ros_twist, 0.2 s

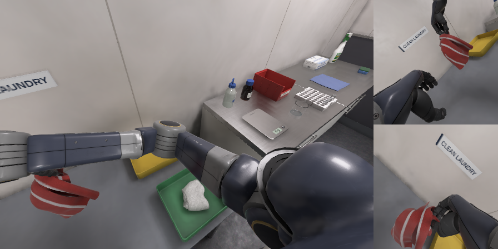R 472 158 326, 9 1 -100, 98 19 9, 3, tips 14 41 123, 21 58 125, 4 59 125, -12 54 122, -27 56 110. L 319 384 232, 34 -13 -93, -87 32 -36, 60, tips 15 -9 124, 21 -84 125, 4 -85 126, -13 -84 122, -28 -87 109. Base. Head -32 44. Camera 102 -42 706, 60 -38 -70, -53 -85 0

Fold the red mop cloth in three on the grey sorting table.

right_twist: {linear: {x: -0.022, y: 0.080, z: -0.113}, angular: {x: 0.00, y: 0.00, z: 0.00}}
right_gripper: {position: 0.000}
right_thumb: {thumb_x: 0.000, thumb_y: 0.000, thumb_z: 0.000}
right_index: {index_x: 0.000, index_y: 0.000, index_z: 0.000}
right_middle: {middle_x: 0.000, middle_y: 0.000, middle_z: 0.000}
right_ring: {ring_x: 0.000, ring_y: 0.000, ring_z: 0.000}
right_little: {little_x: 0.000, little_y: 0.000, little_z: 0.000}
left_twist: {linear: {x: 0.063, y: 0.075, z: -0.077}, angular: {x: 0.12, y: 0.28, z: -0.10}}
left_gripper: {position: 0.061}
left_thumb: {thumb_x: 0.000, thumb_y: 0.000, thumb_z: 0.000}
left_index: {index_x: 0.000, index_y: 0.000, index_z: 0.000}
left_middle: {middle_x: 0.000, middle_y: 0.000, middle_z: 0.000}
left_ring: {ring_x: 0.000, ring_y: 0.000, ring_z: 0.000}
left_little: {little_x: 0.000, little_y: 0.000, little_z: 0.000}
cmd_vel: {linear: {x: 0.000, y: 0.000}, angular: {z: 0.00}}
head: {pan: 0.00, tilt: 0.00}
